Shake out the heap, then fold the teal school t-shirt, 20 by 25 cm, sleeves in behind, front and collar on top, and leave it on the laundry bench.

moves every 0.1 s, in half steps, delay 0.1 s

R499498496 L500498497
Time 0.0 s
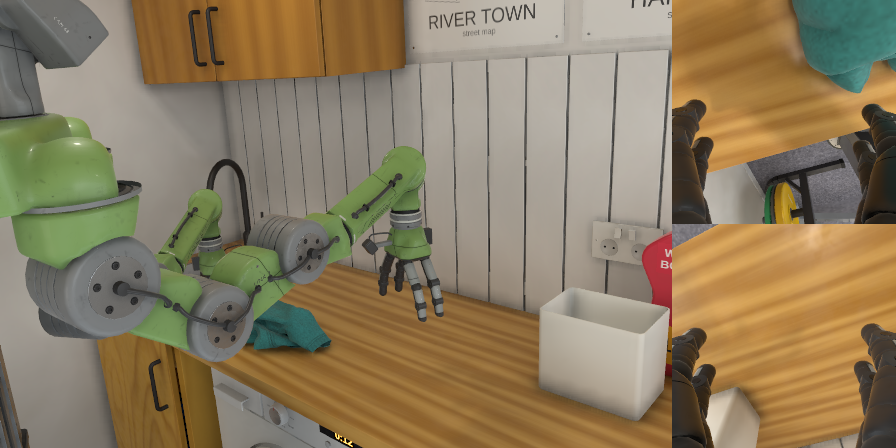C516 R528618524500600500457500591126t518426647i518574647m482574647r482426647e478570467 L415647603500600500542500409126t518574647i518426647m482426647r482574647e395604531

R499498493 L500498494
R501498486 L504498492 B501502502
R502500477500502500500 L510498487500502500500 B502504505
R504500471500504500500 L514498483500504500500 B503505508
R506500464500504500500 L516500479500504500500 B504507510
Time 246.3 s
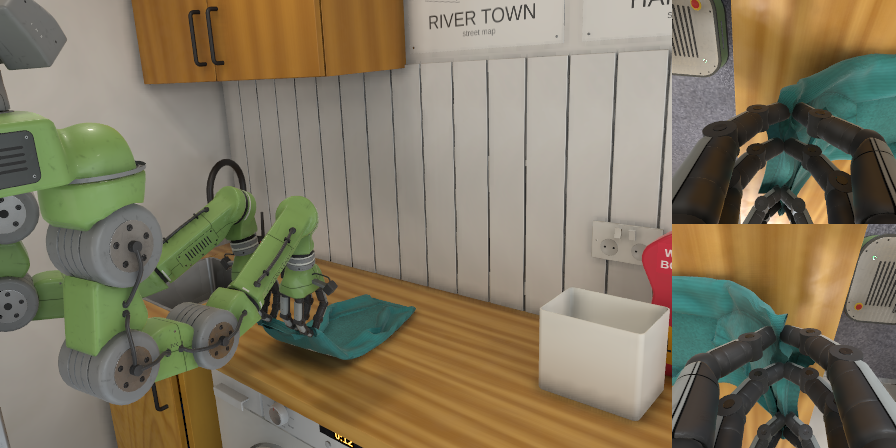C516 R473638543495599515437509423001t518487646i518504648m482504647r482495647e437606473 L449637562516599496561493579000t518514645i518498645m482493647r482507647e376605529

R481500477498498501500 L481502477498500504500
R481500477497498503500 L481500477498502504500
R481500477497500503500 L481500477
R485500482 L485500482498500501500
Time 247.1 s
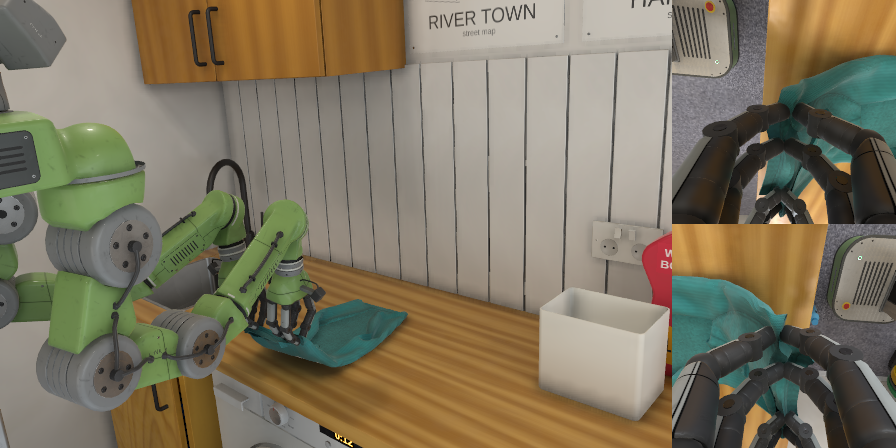C516 R467638536493599513438506422001t518487646i518504648m482504647r482495647e433606468 L443638555514599495562496578000t518514645i518498645m482493647r482507647e372605525

hold
hold
hold
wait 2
L499500498
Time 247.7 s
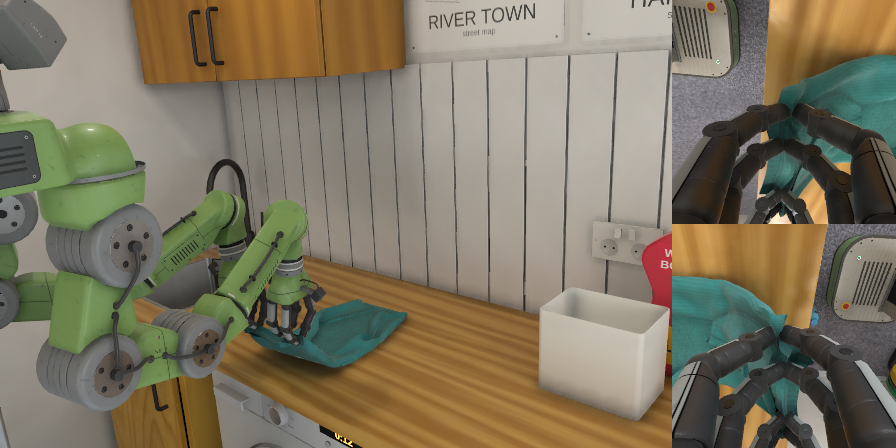C516 R467638536493599513438506422000t518487646i518504648m482504647r482495647e433606468 L444638555513599494562496578000t518514645i518498645m482493647r482507647e372605525

hold
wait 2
R503498503 L501498504
R508498509 L508498512
R515496518502500499500 L514496520502500499500
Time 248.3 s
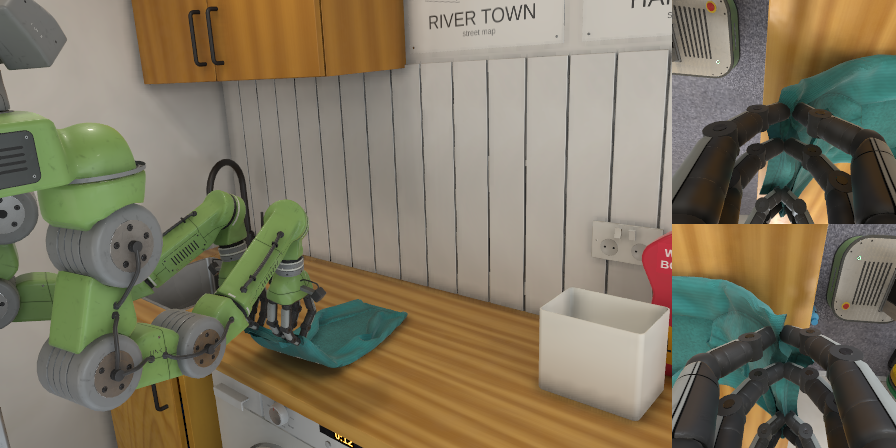C516 R468638537493599513438506422000t518487646i518504648m482504647r482495647e434606469 L444638556514599494562496578000t518514645i518498645m482493647r482507647e373604526

R519496526 L518496524
R520496527502500499500 L520496527502500499500
R522498526 L520498527
R521498524 L522498526
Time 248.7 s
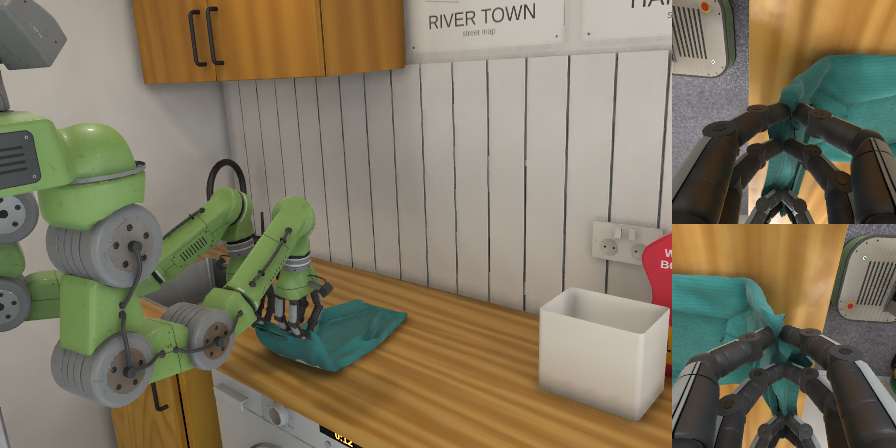C516 R472638542494599514438507422000t518487646i518504648m482504647r482495647e438605474 L448638561514599495562495578000t518514645i518498645m482493647r482507647e377603530

R519496526503500497500 L521496524
R519496526 L519496526
R522496526 L520498527503500497500
R522498526 L520498527
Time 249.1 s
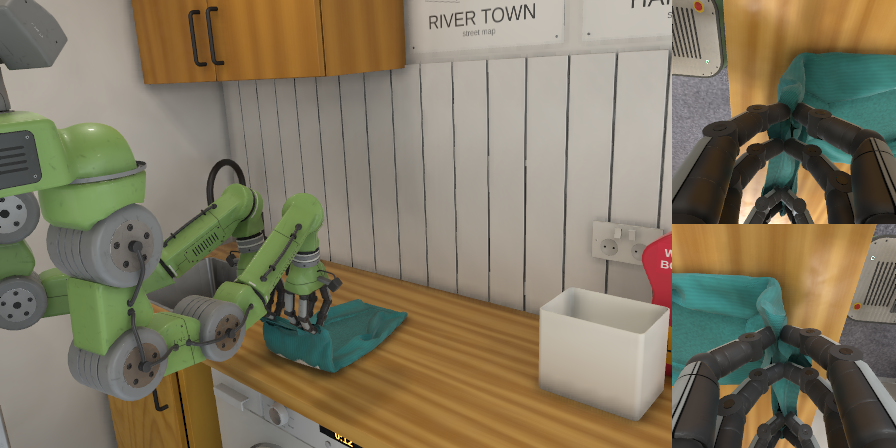C516 R476637548494599514438508422000t518487646i518504648m482504647r482495647e441604479 L453637567514599495562495578000t518514645i518498645m482493647r482507647e382602533

R522500526 L522498526
R522498526 L520498527
R522498526 L520498527
R519498526 L519498526
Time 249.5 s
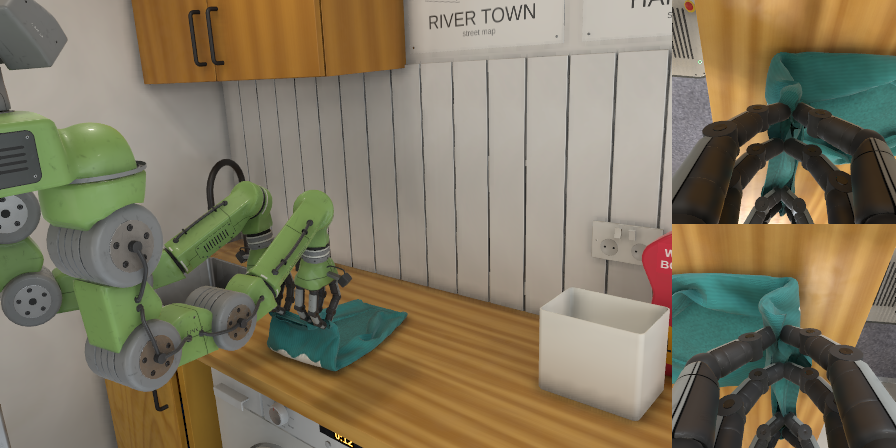C516 R481637554494599514438508422000t518487646i518504648m482504647r482495647e445602485 L458637573515599496562494578000t518514645i518498645m482493647r482507647e387601538

R521498524 L521498524
R519496526 L519498526
R522498526 L520498527
R520498527 L522498526
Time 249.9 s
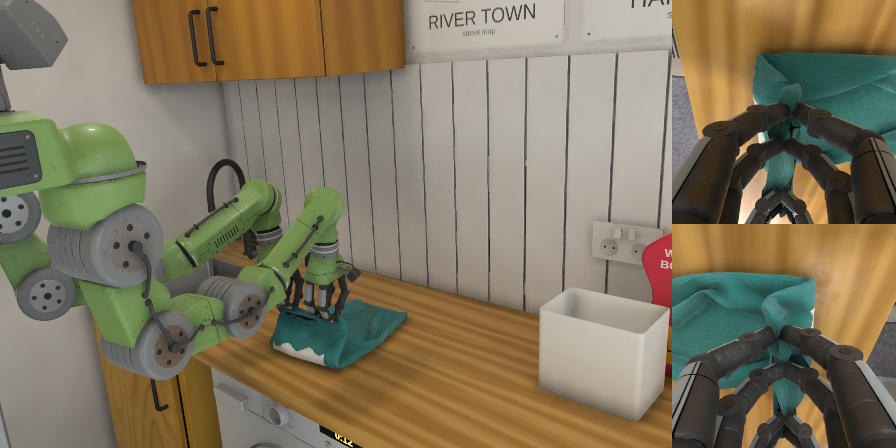C516 R486637560494599514438508422000t518487646i518504648m482504647r482495647e449600490 L462637579515599496562494578000t518514645i518498645m482493647r482507647e392598542

R522498526e520478527 L522498526e526496525
R521498524e518476524 L519498526e525494523
R521498524 L519498526
R519496526 L519496526
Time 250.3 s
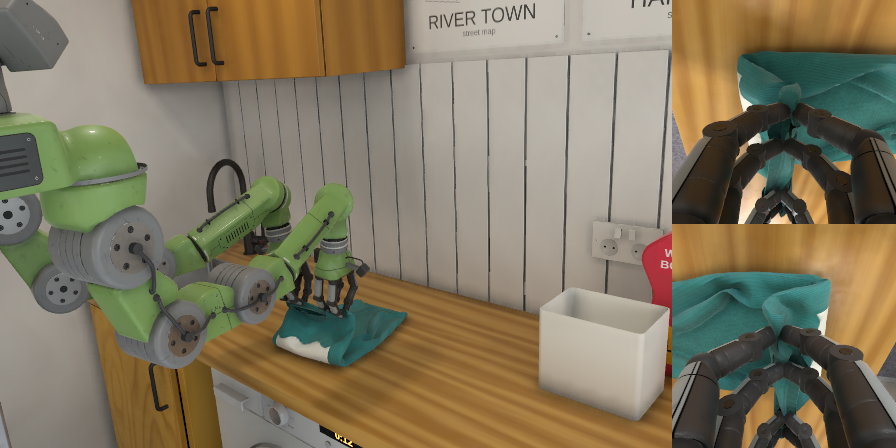C516 R491638566494599514438507422000t518487646i518504648m482504647r482495647e453595495 L467638585514599495562495578000t518514645i518498645m482493647r482507647e397596546

R519496526 L519496526
R517498520 L517498520
R512498514 L512498514
L504498505
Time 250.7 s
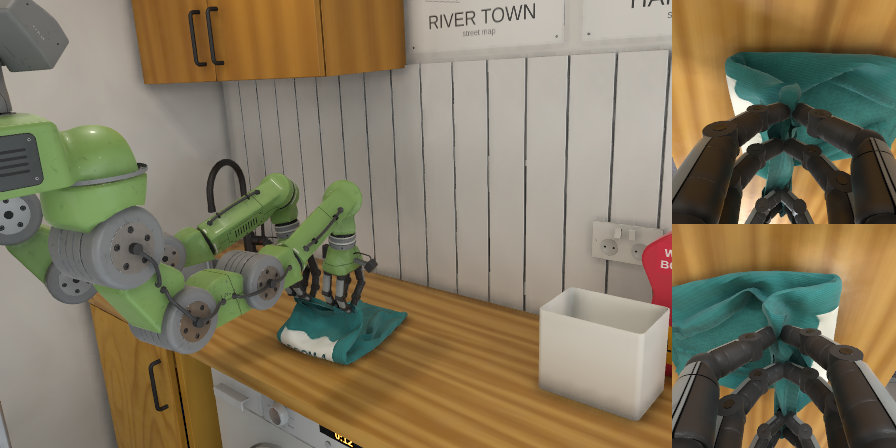C516 R495638571494599514438508422000t518487646i518504648m482504647r482495647e456592500 L471638590515599495562494578000t518514645i518498645m482493647r482507647e400593550

R500496500
hold
hold
hold
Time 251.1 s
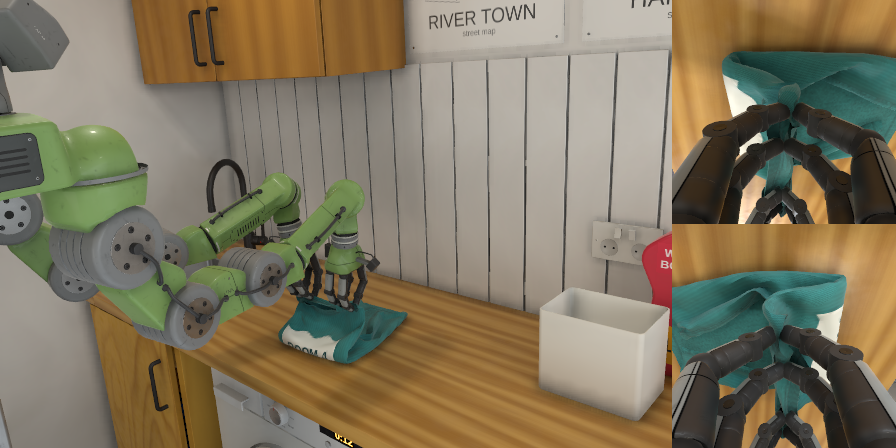C516 R495637572495599515438508422000t518487646i518504648m482504647r482495647e456592500 L472637591515599496562494578000t518514645i518498645m482493647r482507647e400593550

hold
hold
R497498497
hold
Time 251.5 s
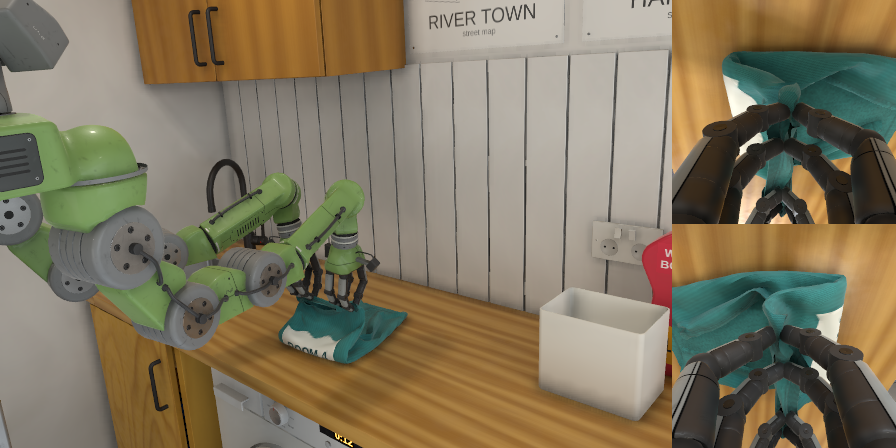C516 R495637572495599515438508422000t518487646i518504648m482504647r482495647e456592500 L472637591515599496562494578000t518514645i518498645m482493647r482507647e400593550

hold
B502500500
B504500500
B506501500
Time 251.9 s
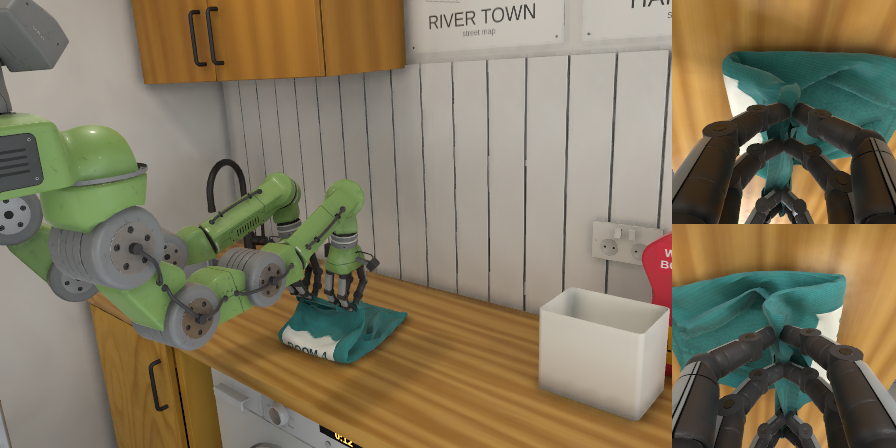C516 R496637572495599515438508422000t518487646i518504648m482504647r482495647e456592500 L472637591515599496562494578000t518514645i518498645m482493647r482507647e401593550

B508501500
B510501500
B512501500
B513501500
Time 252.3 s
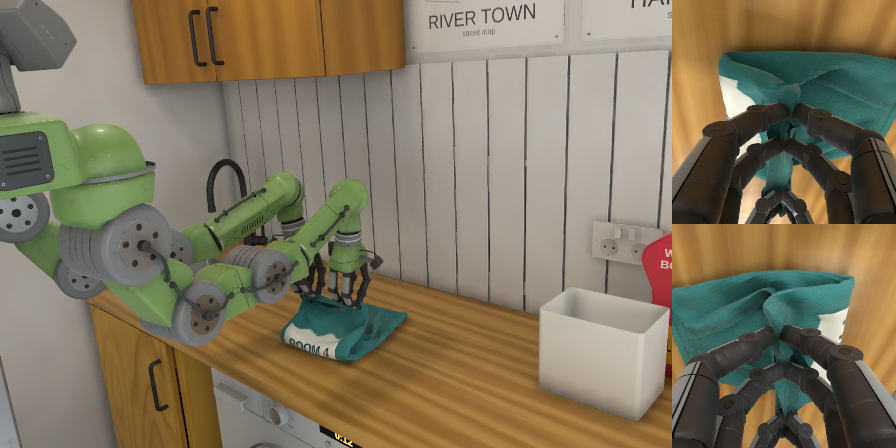C516 R498637575495599515438508422000t518487646i518504648m482504647r482495647e459592503 L475637594515599496562494578000t518514645i518498645m482493647r482507647e403593553

B514501500
B515501501
B516501501
L497498500 B517501500
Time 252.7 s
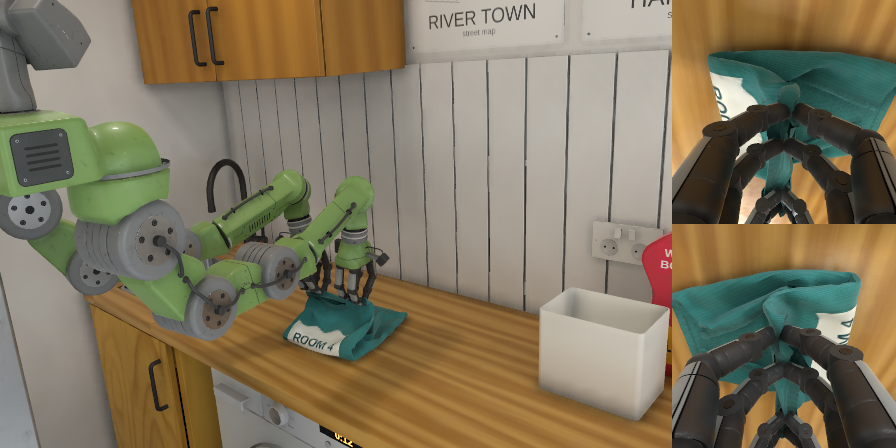C516 R502637580495599515438508422000t518487646i518504648m482504647r482495647e463592508 L478637599515599496562494578000t518514645i518498645m482493647r482507647e407593558

B517501500
B517502500
B516502500
B515501500
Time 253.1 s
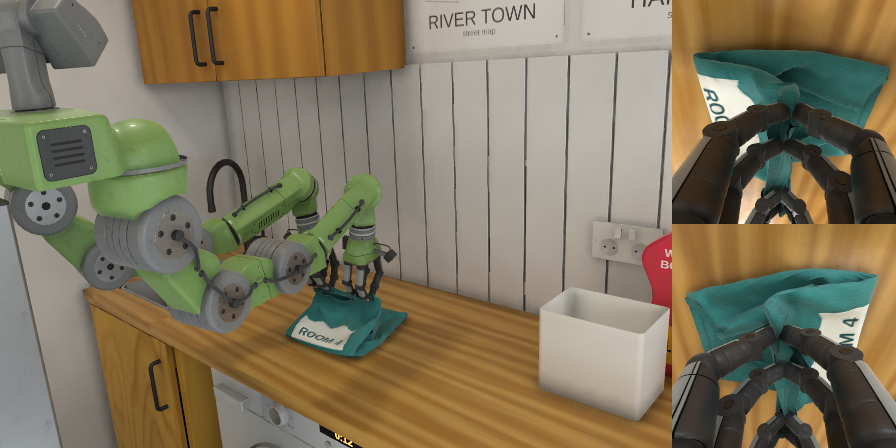C516 R506637586495599515438508422000t518487646i518504648m482504647r482495647e467592514 L483637605515599496562494578000t518514645i518498645m482493647r482507647e411593564

B514501500
B514501500
B513501500
B511501501
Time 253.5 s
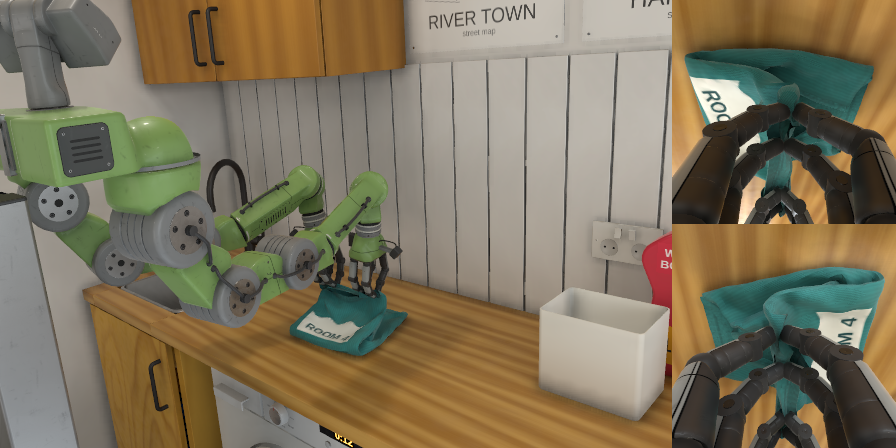C516 R510637590495599515438508422000t518487646i518504648m482504647r482495647e471592518 L486637610515599496562494578000t518514645i518498645m482493647r482507647e415593568

B509501500
B507501500
B505500500
B503500500
